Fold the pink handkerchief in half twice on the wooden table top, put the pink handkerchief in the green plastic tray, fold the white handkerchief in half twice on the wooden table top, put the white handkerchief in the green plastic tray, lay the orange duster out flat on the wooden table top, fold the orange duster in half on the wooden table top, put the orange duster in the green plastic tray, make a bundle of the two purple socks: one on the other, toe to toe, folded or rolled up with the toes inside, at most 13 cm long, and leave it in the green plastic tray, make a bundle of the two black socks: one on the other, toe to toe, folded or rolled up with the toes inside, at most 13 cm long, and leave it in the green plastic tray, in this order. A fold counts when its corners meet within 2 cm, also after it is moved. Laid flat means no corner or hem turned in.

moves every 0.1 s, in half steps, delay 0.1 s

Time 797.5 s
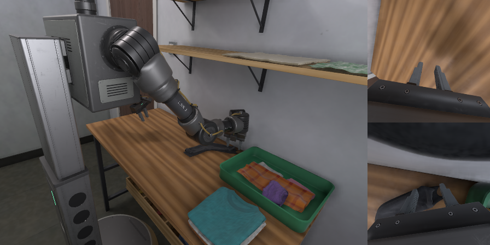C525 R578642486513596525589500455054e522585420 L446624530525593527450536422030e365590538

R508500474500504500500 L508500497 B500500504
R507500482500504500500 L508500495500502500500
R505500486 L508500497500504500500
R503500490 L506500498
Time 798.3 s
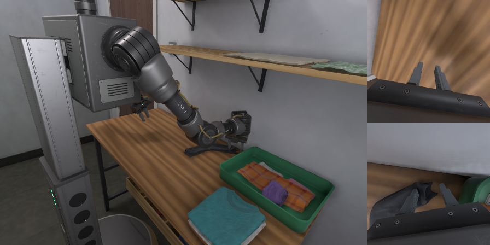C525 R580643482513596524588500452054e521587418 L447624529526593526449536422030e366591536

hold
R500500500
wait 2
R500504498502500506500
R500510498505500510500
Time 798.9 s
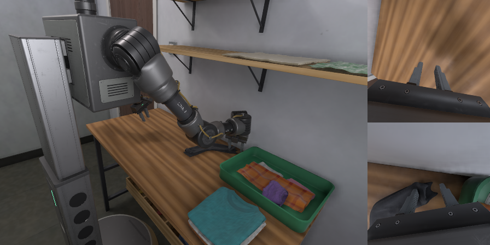C525 R580643482513596524588500453054e521587418 L447624529526593526449536422030e366591536

R500512500507500510500
R498512500505500508494
R498506500
R496502502502500504488
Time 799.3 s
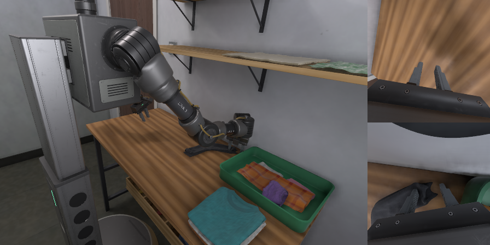C525 R580645482507596528588507453054e523586419 L447624529526593526449536422030e366591536

R492502505
R492502505502500504494
R492502505
R492502503502500504494
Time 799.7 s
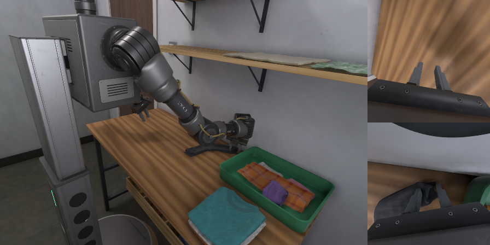C525 R579645482505596529588510453037e523585420 L447624529526593526449536422030e366591536

R490502503502500504500
R492502503502500504494
R492502503502500504500
R494502506502500504494
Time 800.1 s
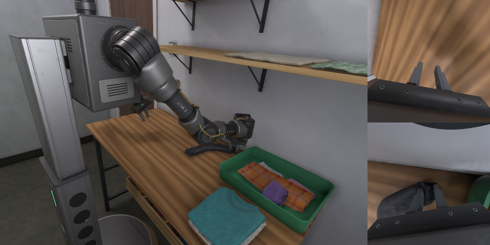C525 R577645483503595530587512453025e523585421 L447624529526593526449536422030e366591536

R492502505
R494500504502500500494
R494500504
R494500502500500500496
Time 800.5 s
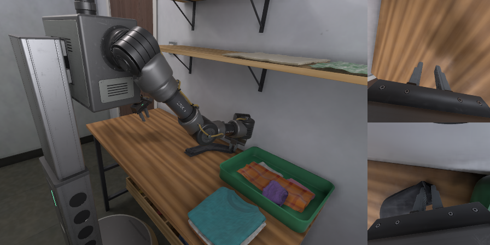C525 R576645484501595531587514453013e522585421 L447624529526593526449536422030e366591536

R494500504
R494500504500500500497
hold
R498500502500500500504
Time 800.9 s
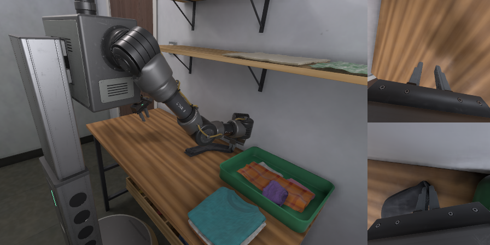C525 R574645484501595531587514453005e521586421 L447624529526593526449536422030e366591536

R500500500
R500500500500500500495
hold
hold
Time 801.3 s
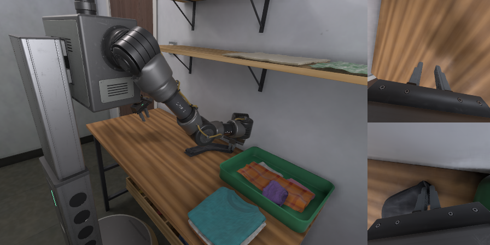C525 R574645484501595531587514453007e521586422 L447624529526593526449536422030e366591536

hold
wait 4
R498490502498498498500
R494478504494494496500
R486466507490490493500
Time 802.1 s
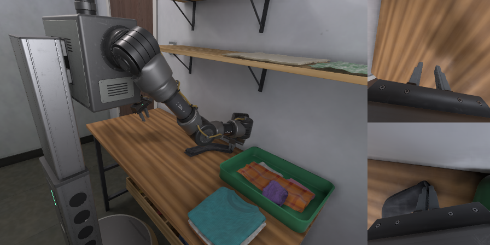C525 R574644484502595530587513453004e521586422 L447624529526593526449536422030e366591536

R480462507489486491500
R473458508485480487500
R467460508483474483500e461506540
R465462508483472481500e447514539
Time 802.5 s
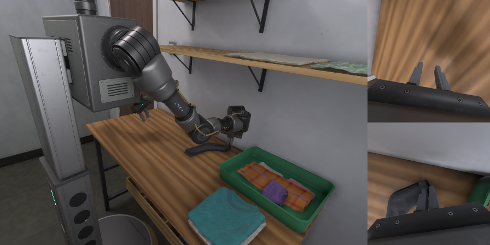C525 R571637486505597523592504461004e518586427 L447624529526593526449536422030e366591536

R462472506485474483500e446516531
R466478506487480485500e457514519
R474486504489484489500e469510512
R484492503
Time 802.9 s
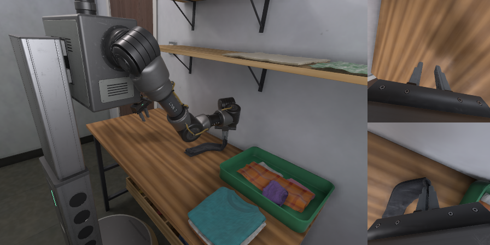C525 R563630487514598515597489478004e508589433 L447624529526593526449536422030e366591536

R494498502498496498500
hold
hold
hold
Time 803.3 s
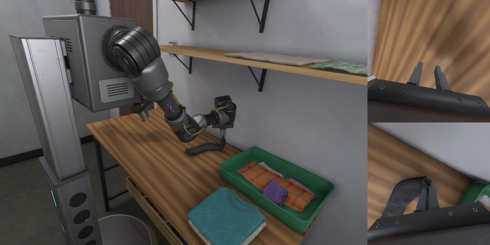C525 R561629488516598513597486482004e505590434 L447624529526593526449536422030e366591536

hold
hold
Re491510489
Re485516483
Re485516479
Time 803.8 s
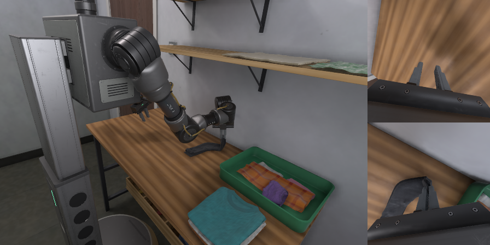C525 R562629488516598513597487482004e505590433 L447624529526593526449536422030e366591536

Re489514481
Re489514481
hold
Re493510484
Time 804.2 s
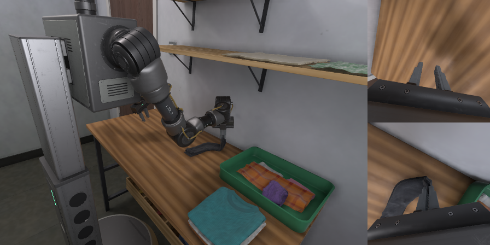C525 R562629488516598513597486482004e502593429 L447624529526593526449536422030e366591536

hold
Re497510482
R498498500500498498500
R492496499498494496500
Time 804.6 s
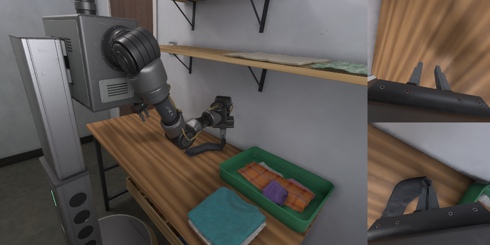C525 R561629488516598513597487482004e501595427 L447624529526593526449536422030e366591536

R486492501497490492500
R482492503495486490500
R480492503495484490500
R476492502495482490500
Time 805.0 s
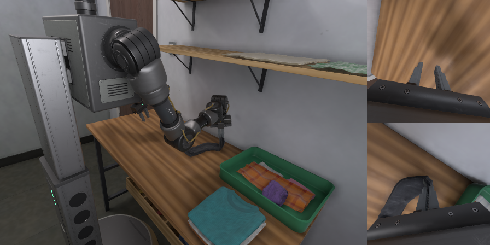C525 R558628488521597512598480491004e500596424 L447624529526593526449536422030e366591536

R472492500495480488500
R468494498493478486500
R468494498493474482500
R464498496495472480500
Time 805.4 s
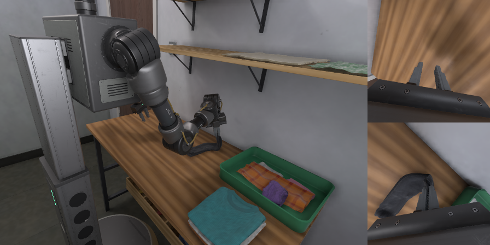C525 R553627488528595511596471505004e499598420 L447624529526593526449536422030e366591536

R462502494497470480500e506512442
R458508491497468478500e512510435
R459510489499468478500e523504429
R461514489501468478500e535498426
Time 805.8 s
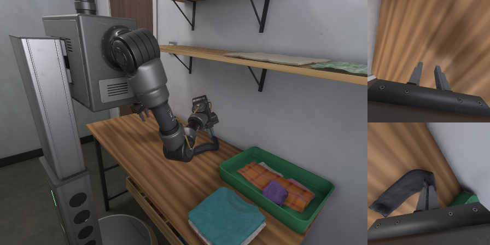C525 R545627487540590516587457525004e501600409 L447624529526593526449536422030e366591536

R463516488501468478500e553486427
R463520488505470480500e575470429
R465522488509474483500e596448442
R471524488509480487500e609430463
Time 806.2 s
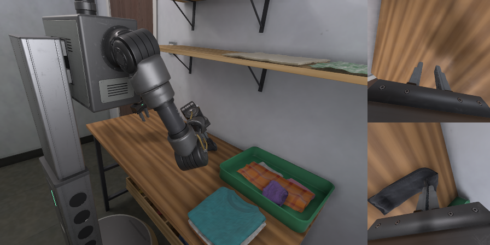C525 R536631484549582529571443541003e517594392 L447624529526593526449536422030e366591536

R477526488507482488500e613416489
R481526491507486490500e599414512
R485524491506488492500e586416534
R486524495506490494500
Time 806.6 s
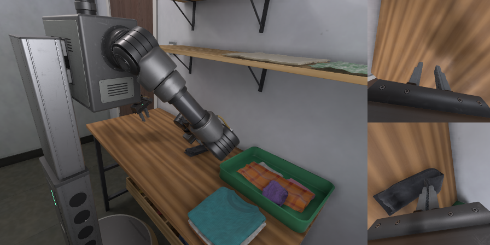C525 R532636482552577537562436545003e534581392 L447624529526593526449536422030e366591536

R490522495504492496500
R494516494
R498506496500498498500
R500500498
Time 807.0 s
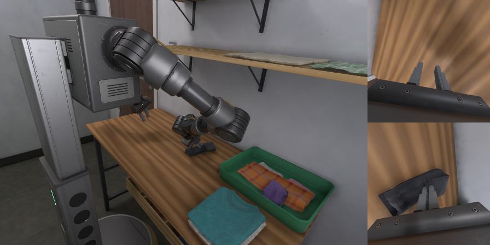C525 R530640480552575542559434546003e545569400 L447624529526593526449536422030e366591536

hold
hold
hold
R492502501500500498500
R486502499502500496510
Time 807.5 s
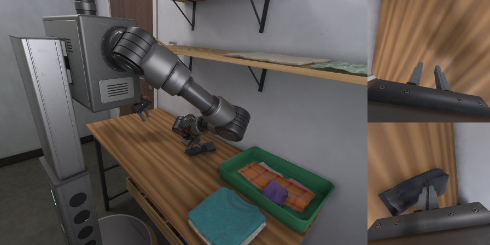C525 R530640480552574542558433546003e545568401 L447624529526593526449536422030e366591536

R488500499502500498508
R496494500500500498519
R496492498
R498490498500500500500
